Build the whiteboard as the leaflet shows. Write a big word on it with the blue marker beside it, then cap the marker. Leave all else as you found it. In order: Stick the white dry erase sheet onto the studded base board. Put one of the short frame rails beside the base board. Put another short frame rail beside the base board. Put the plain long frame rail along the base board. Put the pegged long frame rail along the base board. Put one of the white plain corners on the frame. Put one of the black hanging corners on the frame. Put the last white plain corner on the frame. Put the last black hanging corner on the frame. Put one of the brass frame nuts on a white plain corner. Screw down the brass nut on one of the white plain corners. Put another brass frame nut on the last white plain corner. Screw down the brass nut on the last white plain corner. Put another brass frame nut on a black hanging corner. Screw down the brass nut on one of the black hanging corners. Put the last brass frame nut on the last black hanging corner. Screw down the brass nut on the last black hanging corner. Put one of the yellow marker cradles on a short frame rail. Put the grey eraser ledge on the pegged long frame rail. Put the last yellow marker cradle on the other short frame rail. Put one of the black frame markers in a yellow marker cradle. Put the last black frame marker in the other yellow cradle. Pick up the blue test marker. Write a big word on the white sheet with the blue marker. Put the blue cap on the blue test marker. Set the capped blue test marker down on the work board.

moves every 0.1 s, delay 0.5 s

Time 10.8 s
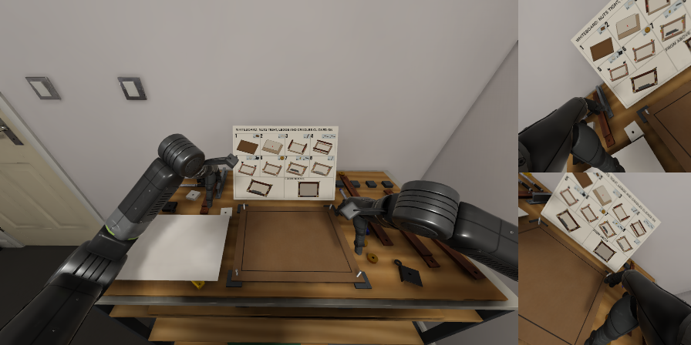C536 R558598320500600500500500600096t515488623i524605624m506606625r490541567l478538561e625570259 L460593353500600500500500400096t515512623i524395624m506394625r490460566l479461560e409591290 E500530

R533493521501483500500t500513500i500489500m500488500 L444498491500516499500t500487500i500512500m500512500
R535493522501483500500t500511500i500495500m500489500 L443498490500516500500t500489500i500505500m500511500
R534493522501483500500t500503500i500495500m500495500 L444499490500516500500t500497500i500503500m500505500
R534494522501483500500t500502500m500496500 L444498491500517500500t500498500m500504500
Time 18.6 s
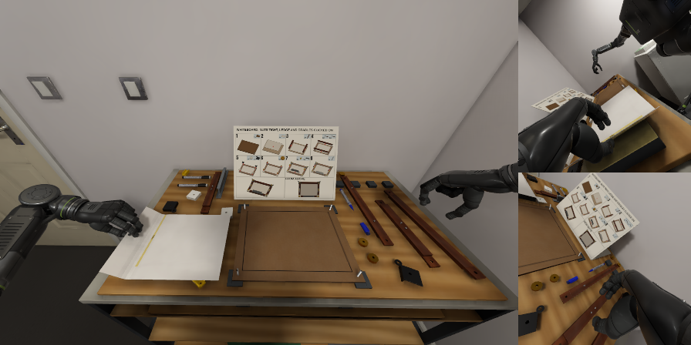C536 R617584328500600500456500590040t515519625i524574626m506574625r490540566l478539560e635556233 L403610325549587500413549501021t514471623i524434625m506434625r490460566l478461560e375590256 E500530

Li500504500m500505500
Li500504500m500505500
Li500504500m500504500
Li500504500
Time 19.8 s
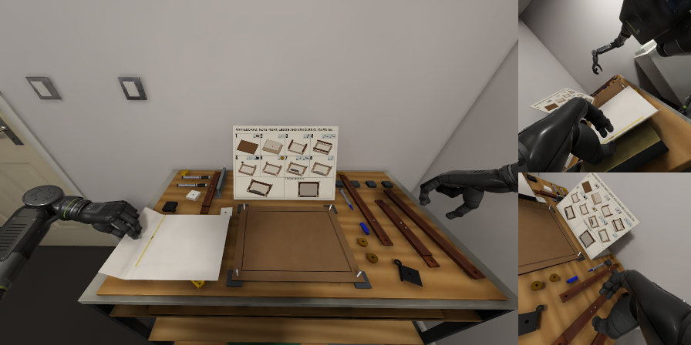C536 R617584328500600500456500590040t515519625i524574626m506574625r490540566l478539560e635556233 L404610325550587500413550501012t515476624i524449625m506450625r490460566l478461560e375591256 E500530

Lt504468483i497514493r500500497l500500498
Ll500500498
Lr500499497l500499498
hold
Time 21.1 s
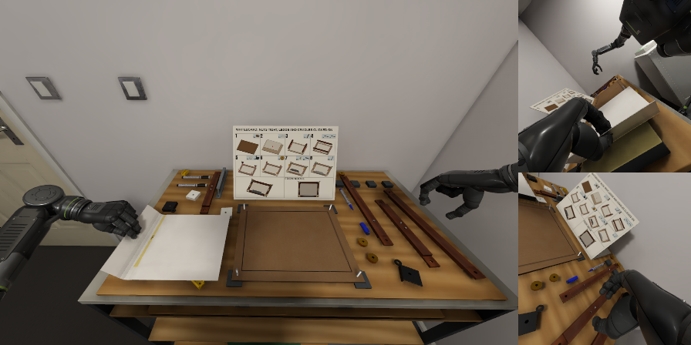C536 R617584328500600500456500590040t515519625i524574626m506574625r490540566l478539560e635556233 L405610325550587500413550501000t515464622i522454623m506454624r490459557l478459551e375591255 E500530

L510479499
L511476499m497519486r500499500
L512473499
L512470499
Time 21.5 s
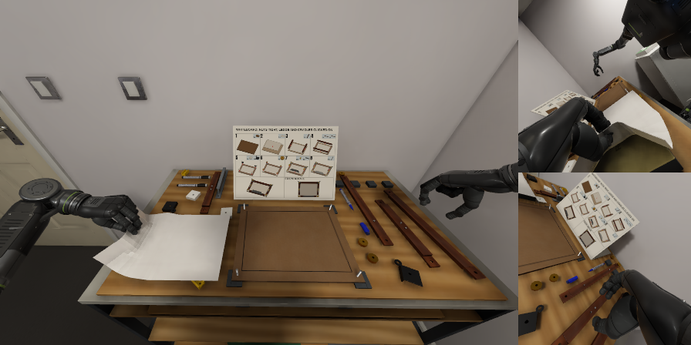C536 R617584328500600500456500590040t515519625i524574626m506574625r490540566l478539560e635556233 L408603325550587500413550501000t516464622i523454623m506454624r490458556l478459551e374589256 E500530

L513472499
L512472499
L511471499
L510469499
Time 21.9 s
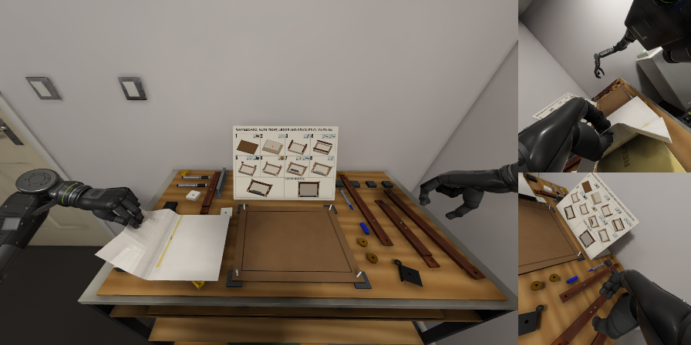C536 R617584328500600500456500590040t515519625i524574626m506574625r490540566l478539560e635556232 L412596325550587499413550501000t516464622i523454623m506454624r490458556l478459551e374588256 E500530

L510470499
L511471499
L513470499
L516470499
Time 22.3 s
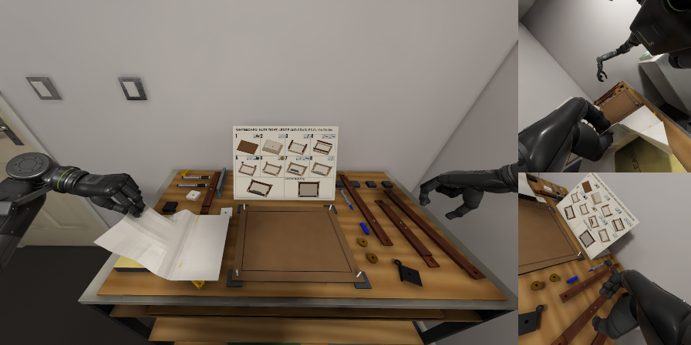C536 R617584328500600500456500590040t515519625i524574626m506574625r490540566l478539560e634556233 L418584325550587500413550501000t516464622i523454623m506454624r490457556l478459551e374585259 E500530

L523471499e504489513
L530471499
L534471499
L536470499
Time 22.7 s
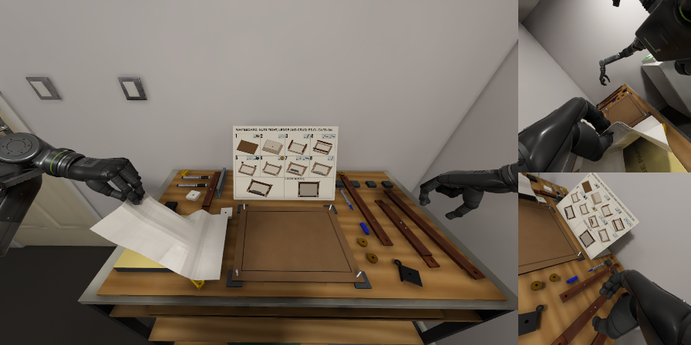C536 R617584328500600500456500590040t515519625i524574626m506574625r490540566l478539560e634556233 L422572325550587500413550501000t516464622i523454623m506455623r490457556l478459551e375582264 E500530

L537470499
L537470499
L538472499
L538474500
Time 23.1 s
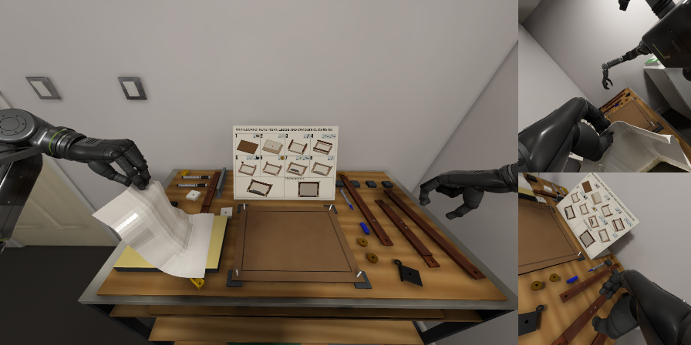C536 R617584328500600500456500590040t515519625i524574626m506574625r490540566l478539560e635556233 L433558324549587500413549501000t516464622i523454623m506455623r490457556l478459551e378576272 E500530

L539479502
L542483503
L544489504e521490518
L545492504
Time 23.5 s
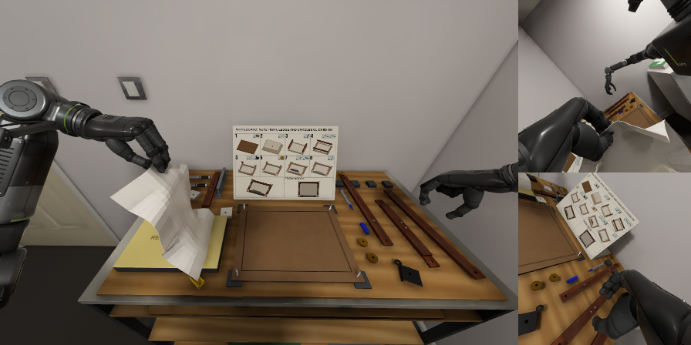C536 R617584327500600500456500590040t515519625i524574626m506574625r490540566l478539560e634556233 L449546324549587500413549501000t516464622i523454623m506455623r490457556l478459551e385571281 E500530

L545495504
L546498503
L545500502
L545500502t504468484i495514492
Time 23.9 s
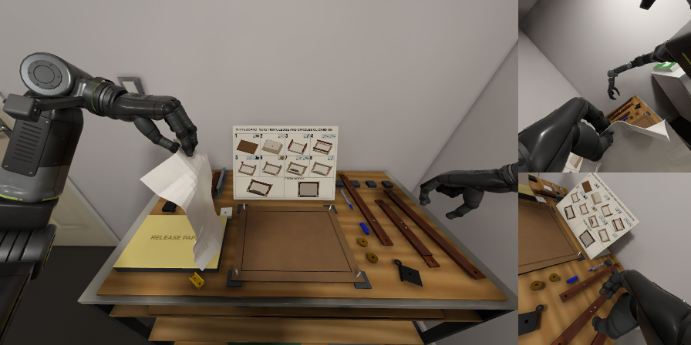C536 R617584327500600500456500590040t515519625i524574626m506574625r490540566l478539560e634556232 L466539326549587499413549501000t516464622i523454623m506455623r490457556l478459551e394567290 E500530

L545500502
L545500502
L545500502
L546501502e529492509
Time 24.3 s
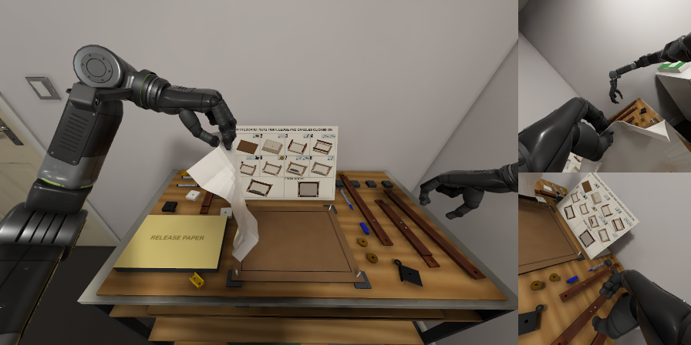C536 R617584327500600500456500590040t515519625i524574626m506574625r490540566l478539560e634556232 L486537328549587499413549501000t516464622i523454623m506455623r490457556l478459551e405564297 E500530

L546500502
L545500502
L545500503
L545500502
